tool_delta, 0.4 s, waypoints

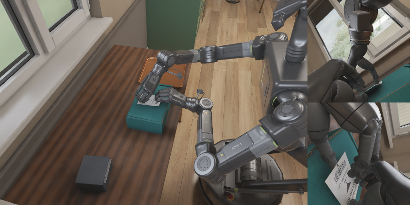R -62 769 765, -51 86 7, -26 -7 -96, 35, tips 14 22 124, 22 71 125, 4 72 126, -12 72 122, -28 74 109. L 16 758 746, -84 50 22, 48 87 -13, 19, tips 16 -28 124, 21 -62 126, 4 -62 125, -12 -62 121, -28 -63 109. Base. Camera 1590, -1 73 69, 100 2 0

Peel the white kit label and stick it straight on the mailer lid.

R504498506500501500498t508501500i500500500m500500500r500500500l500500500 L501502496500500500501t500501500i500500500m500500500r500499500l500499500 B500500500
